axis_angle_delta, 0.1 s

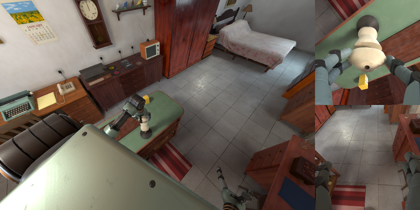R 328 -298 279, 85 -18 -50, -23 -97 -3, 126, tips 0 -75 146, 12 74 147, -12 74 147. L 406 318 272, 12 8 -99, -57 82 0, 59, tips 0 40 145, 12 -36 147, -12 -36 146. Base. Head 30 52. Camera 116 13 941, 53 32 -78, 50 -87 -1

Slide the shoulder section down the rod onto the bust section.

right position: 0.0 0.0 0.0
left position: 0.0 0.0 -1.3; rotation: -0.39 -0.87 0.32 0.1; gripper: 4.4; thumb: 0.0 -2.2 -0.4; index: 0.0 1.8 -0.3; middle: 0.0 1.7 -0.3
base: 0.0 0.0 0.0
